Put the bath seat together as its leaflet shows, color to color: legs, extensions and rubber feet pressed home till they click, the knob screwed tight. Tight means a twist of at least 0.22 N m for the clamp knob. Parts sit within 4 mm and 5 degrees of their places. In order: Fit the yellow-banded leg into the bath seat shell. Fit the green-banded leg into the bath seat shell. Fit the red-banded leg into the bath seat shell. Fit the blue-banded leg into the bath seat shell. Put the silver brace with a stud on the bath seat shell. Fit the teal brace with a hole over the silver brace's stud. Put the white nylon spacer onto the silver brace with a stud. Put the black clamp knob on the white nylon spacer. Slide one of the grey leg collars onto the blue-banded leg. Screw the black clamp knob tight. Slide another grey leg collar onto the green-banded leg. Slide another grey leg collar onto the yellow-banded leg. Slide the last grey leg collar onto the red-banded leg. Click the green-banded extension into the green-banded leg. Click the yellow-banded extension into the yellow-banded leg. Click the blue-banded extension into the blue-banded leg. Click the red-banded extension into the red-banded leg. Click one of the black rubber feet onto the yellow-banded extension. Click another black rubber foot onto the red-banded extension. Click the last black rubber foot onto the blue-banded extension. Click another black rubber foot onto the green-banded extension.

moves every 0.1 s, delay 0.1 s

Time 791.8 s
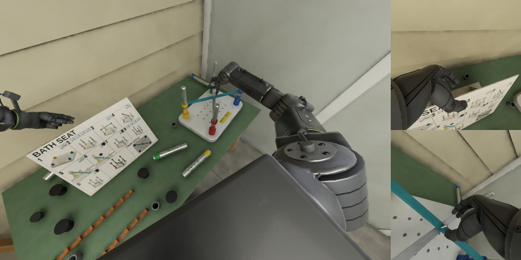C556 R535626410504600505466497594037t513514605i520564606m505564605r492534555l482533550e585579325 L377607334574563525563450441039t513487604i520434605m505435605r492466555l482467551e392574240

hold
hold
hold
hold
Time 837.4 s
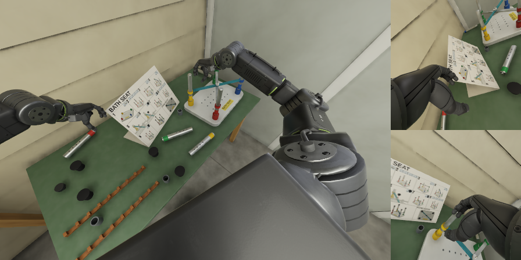C556 R511593394474596509441476577037t513515605i520564606m506564605r491534555l482533550e591574323 L407604328503600499500499400055t513494604i520425605m505427605r492466556l482467550e385546234

L447543463500482501500t500499500
L447543463500482501500
L447544463500482501500i500501500
L446544463500482501500
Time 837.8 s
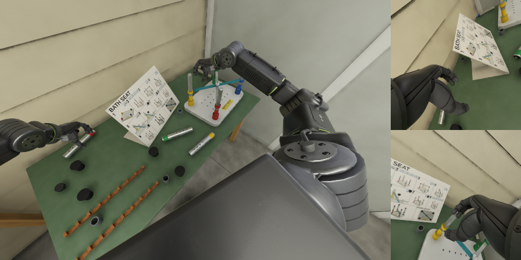C556 R511593395474596509441476577037t513515605i520564606m506564605r492534555l482533550e590574324 L390617317502600500520499402052t513493604i520428605m505428605r492466556l482467550e382551223

L446544463500482501500
L446544463500483501500e499514480
L447544463500483501500
L447543463500483501500
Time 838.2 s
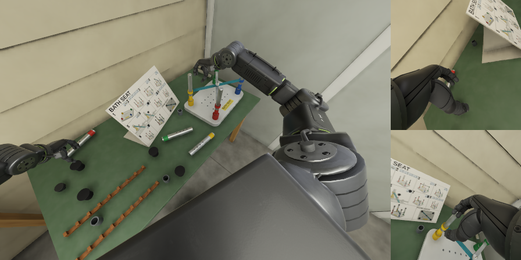C556 R511593395474596510441476577037t513515605i520564606m506564605r492534555l482533550e591574324 L372633305502600500539499408052t513493604i520428605m505428605r492466556l482467550e382556216

L447543463500482501500
L447543463500482502500
L447543464500481502500
L447543464500481502500
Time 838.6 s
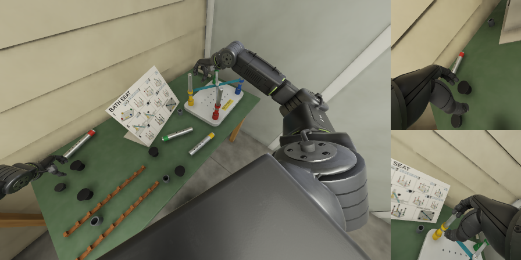C556 R511593395474596510441476577037t513515605i520564606m506564605r492534555l482533550e591574324 L355646294501600500557499418052t513493604i520428605m505428605r492466556l482467550e382561213

L448543464500480501500e504520509
L455537469500482501500
L465528476500484501500
L478517485500488502500
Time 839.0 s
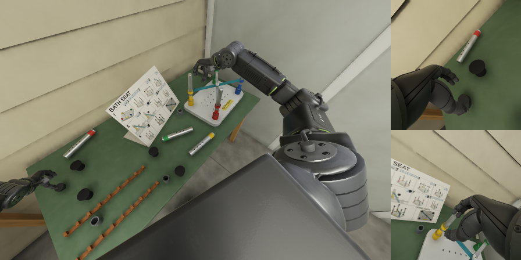C556 R511593395474596510441476577037t513515605i520564606m506564605r491534555l482533550e591574324 L342658284501600500571499430052t513493604i520428605m505428605r492466556l482467550e384567215

L488508492
hold
hold
hold
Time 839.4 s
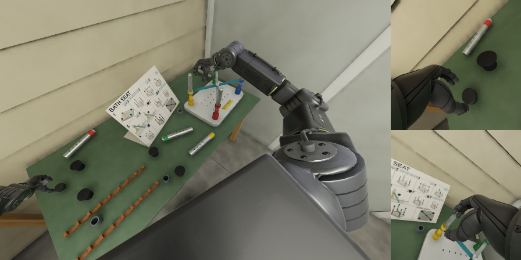C556 R511593395474596510441476577037t513515605i520564606m506564605r492534555l482533550e591574324 L339659283500600500574500433052t513493604i520428605m505428605r492466556l482467550e384569215

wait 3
L502499500
hold
L502499500
hold
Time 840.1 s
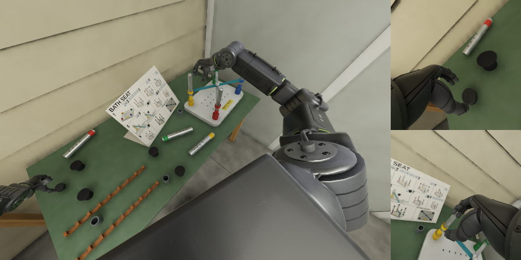C556 R511593395474596510441476577037t513515605i520564606m506564605r492534555l482533550e591574324 L339659283499600500574500433052t513493604i520428605m505428605r492466556l482467550e384569215

hold
L501508500
L501517499500500499500
L502525499
L501527499
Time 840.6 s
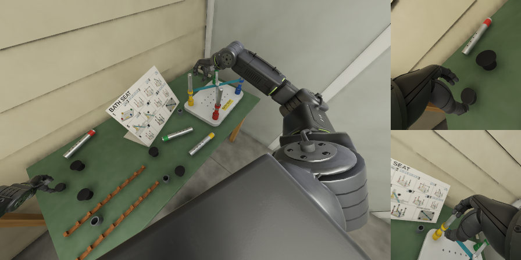C556 R511593395474596510441476577037t513515605i520564606m506564605r491534555l482533550e591574324 L340663283500600500574500433052t513493604i520428605m505428605r492466556l482467550e385571217

L502524499
L501518499
L501511499
hold
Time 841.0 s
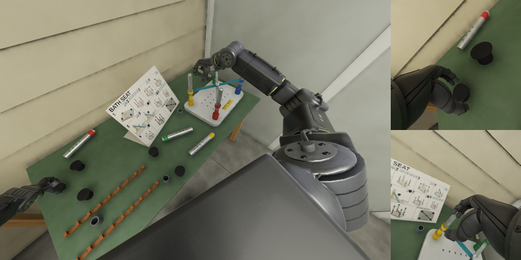C556 R511593395474596510441476577037t513515605i520564606m506564605r491534555l482533550e591574324 L340670283501600500574500433052t513493604i520428605m505428605r492466556l482467550e387576221

hold
hold
hold
Lt500497500i500503500m500503500
Lt500495500i500505500m500505500
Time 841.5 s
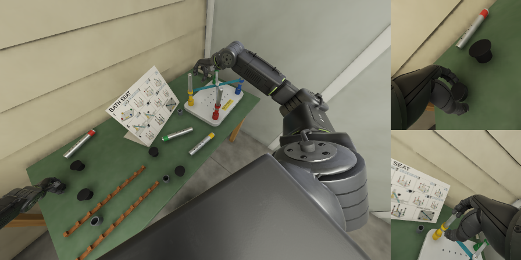C556 R511593395474596510441476577037t513515605i520564606m506564605r491534555l482533550e591574324 L340671283500600500574500433051t513492604i520429605m505429605r492466556l482467550e387576221

Lt500495500i500505500m500505500
Lt500495500i500505500m500505500
Lt500496500i500505500m500505500
Lt500496500i500505500m500505500
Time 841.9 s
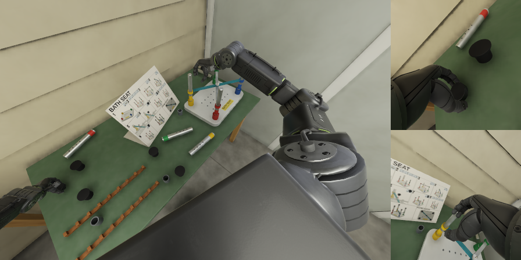C556 R511593395474596510441476577037t513515605i520564606m506564605r491534555l482533550e591574324 L340671283500600500574500433038t513486604i520435605m505435605r492466556l482467550e387576221

Lt500496500i500505500m500505500
Lt500501500i499500500m500505500
Lt500494499i500502500m500502499
Lt501482496i499508498m500507497r500500498l500500498
Lt502470492i499513497m500511496l501500498
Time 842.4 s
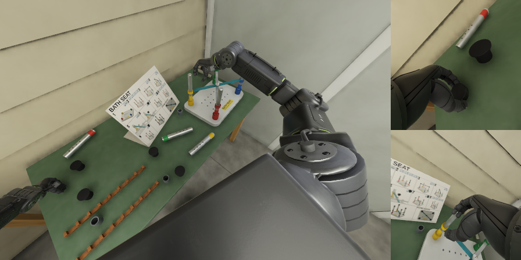C556 R511593395474596510441476577037t513515605i520564606m506564605r491534555l482533550e591574324 L340671283500600500574500433035t513486604i520438605m505438605r492466556l482467550e387576221

Lt502471491i498514496m500513495r500500497
L501498500t503470490i498515496m500515495l501500498
L501496500i498516496r500500498
L501493499r500500498l500500498
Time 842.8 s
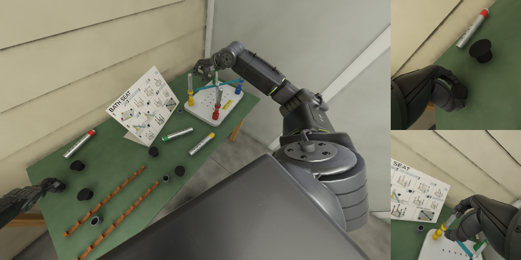C556 R511593395474596510441476577037t513515605i520564606m506564605r492534555l482533550e591574324 L340671283500600500574500433032t513483604i520438605m505438605r492466553l483467547e387576221

L501490499r500500498l500500498
L501487499
L501481500r500500498l500500498
L501475499
